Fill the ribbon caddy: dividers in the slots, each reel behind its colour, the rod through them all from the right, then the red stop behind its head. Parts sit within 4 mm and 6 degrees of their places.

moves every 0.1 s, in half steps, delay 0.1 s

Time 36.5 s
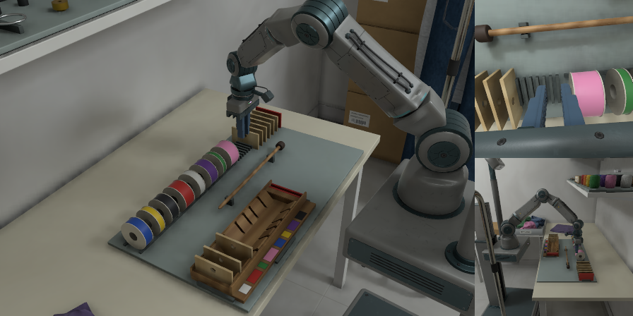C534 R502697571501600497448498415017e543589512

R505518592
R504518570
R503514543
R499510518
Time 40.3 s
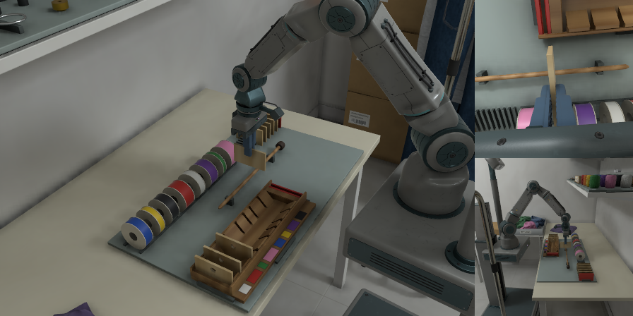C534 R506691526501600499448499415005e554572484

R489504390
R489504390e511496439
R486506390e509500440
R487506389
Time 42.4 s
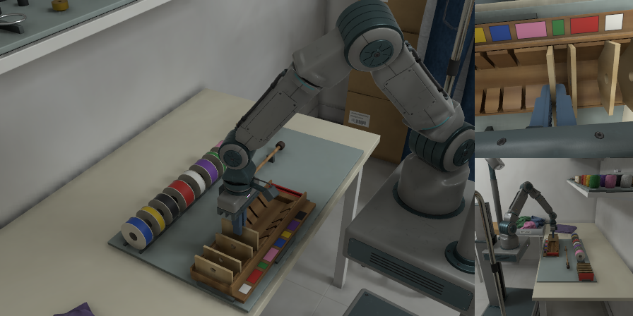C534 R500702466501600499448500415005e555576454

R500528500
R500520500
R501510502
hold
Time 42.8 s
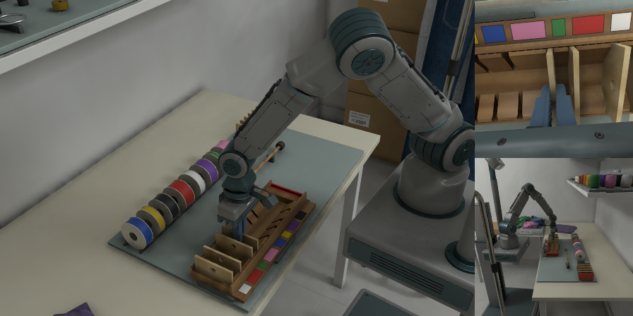C534 R500708466501600499448500415005e552579453

hold
R500500500500500500512
hold
hold
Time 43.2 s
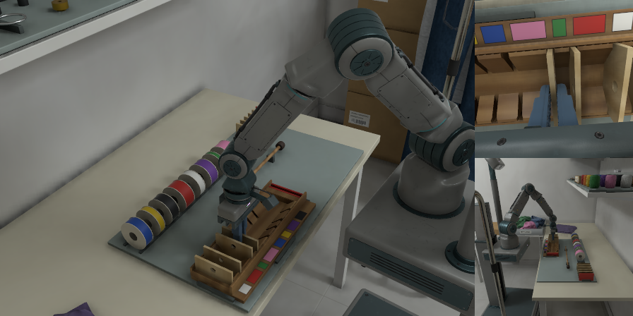C534 R500708466501600499448500415017e552579453

hold
R500496500
R502478499
R501456502
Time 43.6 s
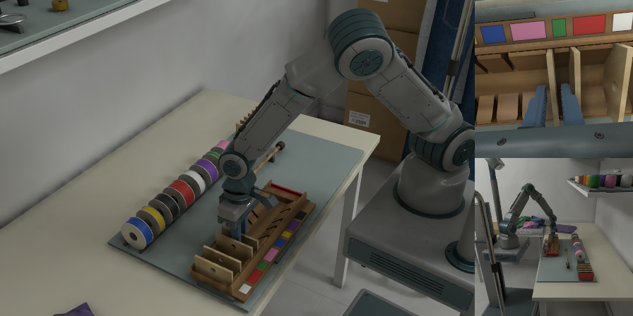C534 R500708466501600499448500415017e552579453

R503434513
R503428533
R504452568
R506484596
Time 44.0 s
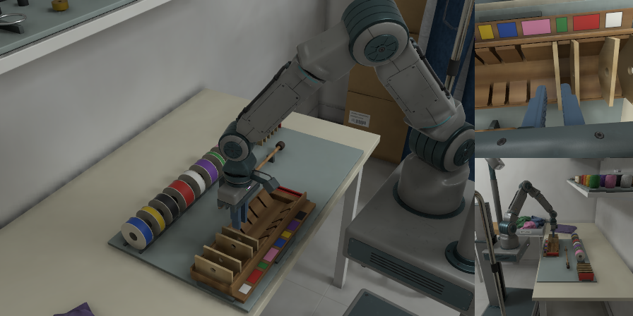C534 R500694470501600499448500415017e560571458

R505502612
R507504614
R507504614e479506549
R507504614
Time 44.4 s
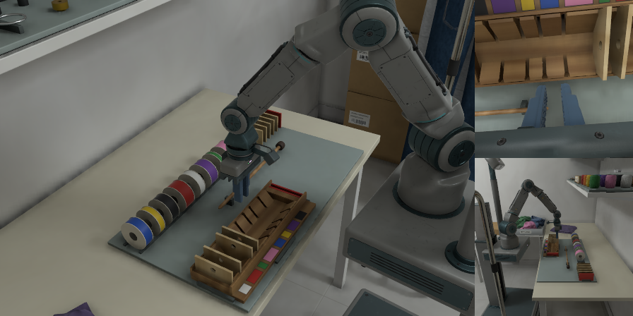C534 R502694494501600498448499415017e556572469

R507504614
R507504614
R507504614
R508504612
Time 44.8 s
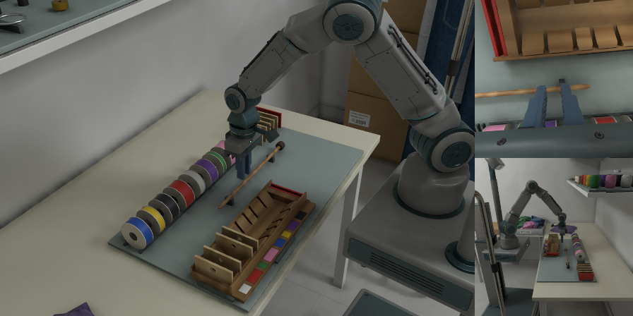C534 R503695518501600498448499415017e552574482

R508504612
R505504612e478524557
R505504612e478528557
R507504611
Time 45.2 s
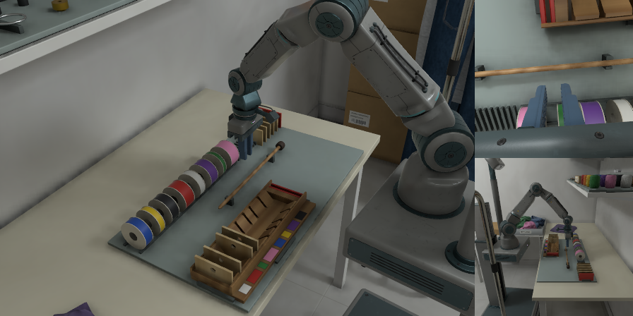C534 R504696541501600498448499415017e547579495

R508504612
R507504614
R505504612
R507506611
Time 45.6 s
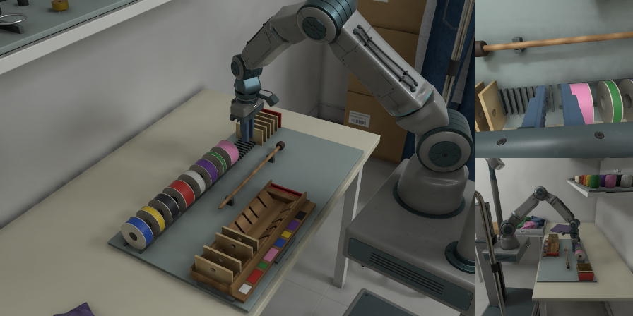C534 R505697565501600498448498415017e545586510

R506510606
R506516599
R504518580
R502516559
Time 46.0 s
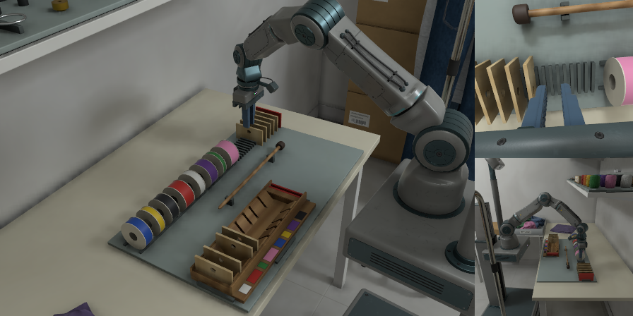C534 R507699587500600497447498415017e544596524

R502512532e493526518
R500510510e492514503
hold
hold
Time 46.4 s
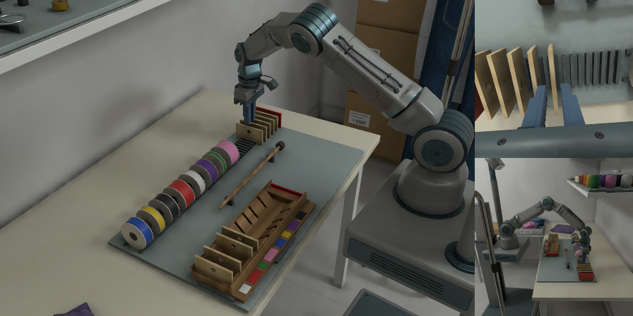C534 R507702593500600498447498415017e543600527

hold
R501518502
R500538503
R500546503
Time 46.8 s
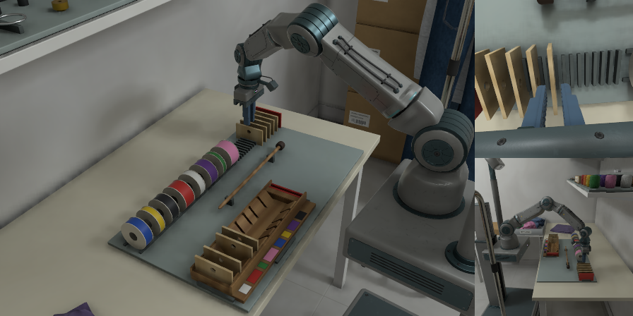C534 R507704593500600498447498415017e542602528

R498538501
R500522497
hold
R500500500
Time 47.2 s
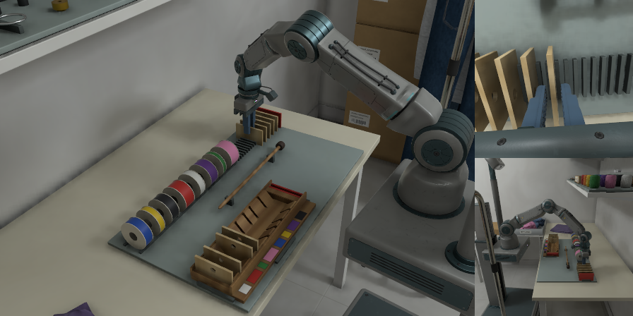C534 R507711593500600498447498415017e542604529

R500500500502498499483
hold
R500500500500500500500
hold
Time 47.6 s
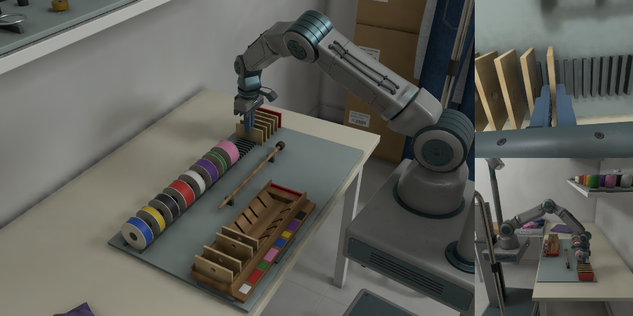C534 R507711593501600499448499415005e541604528

hold
hold
R500478500
R502456496
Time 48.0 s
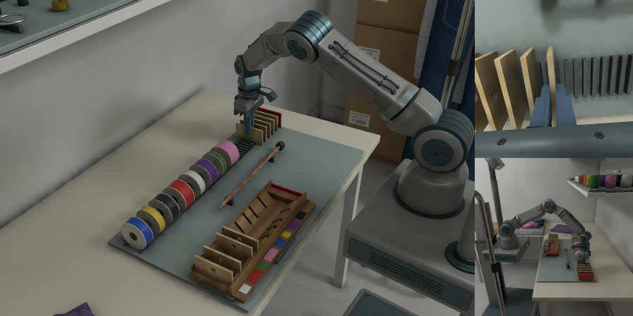C534 R507711593500600498448499415005e542604528

R509438475
R516438452
R523454425
R527476404
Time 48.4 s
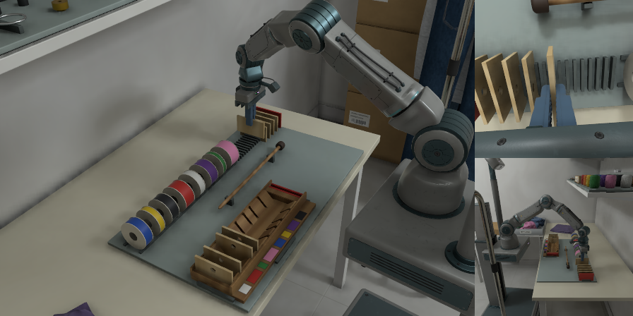C534 R509699586500600499448499415005e546591520

R521490393
R513494389e511454429
R505496388
R497496388
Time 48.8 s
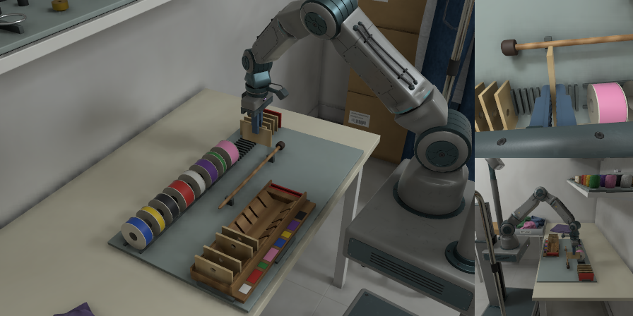C534 R513696567500600499448499415005e548582509

R494494391
R492494390
R490496389
R490496389
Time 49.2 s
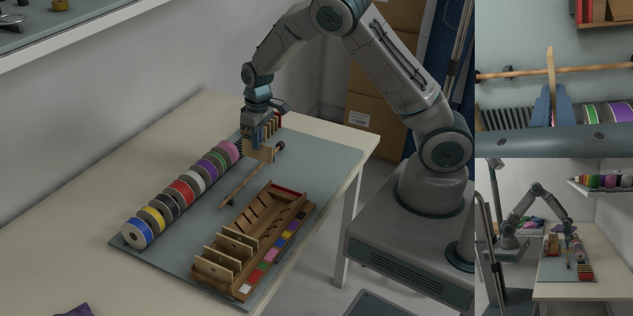C534 R512695543501600499448499415005e552575495

R492496390
R492496390e517486437
R490496389
R489494387
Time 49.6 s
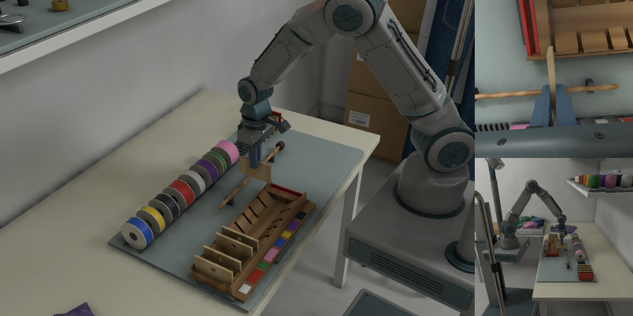C534 R510694517501600499448500415005e556570478

R490496389
R492498390
R492504395
R494510401
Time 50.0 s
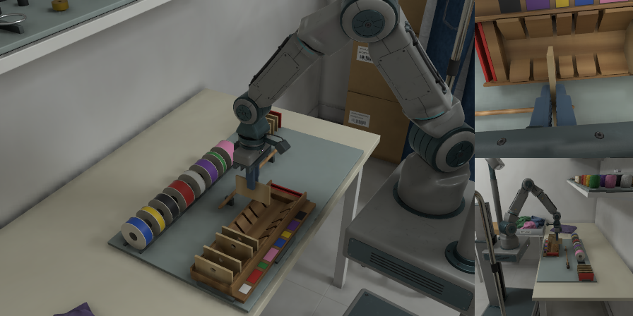C534 R508694493501600499448500415005e560569467

R498514418
R499516440
R500512470
R498508491
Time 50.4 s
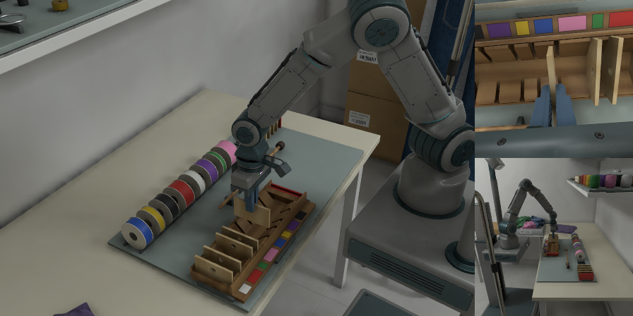C534 R507697478502600500448501414005e560570461

R500504500
hold
hold
hold
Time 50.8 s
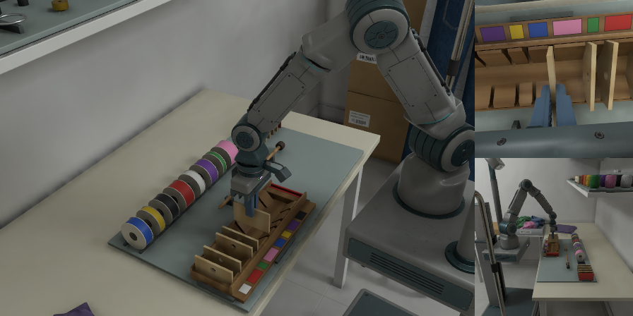C534 R507698477502600499448500415005e560570461

R500510500
R500518500e485512494
R498522501e485512494
R500520500e486512498
R501526502e483514501
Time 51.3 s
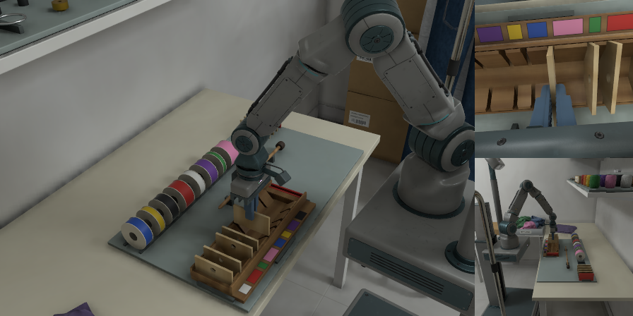C534 R507701477502600499448500415005e557573460

R501530502e478516501
R500526500e481514502
R500520500e486512501
R500510500e493506500
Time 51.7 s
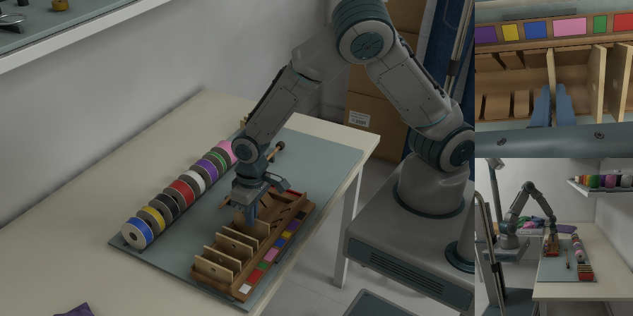C534 R507707478502600499448500415005e553576460

Re497502500
R500500500
hold
R500500500500500500512
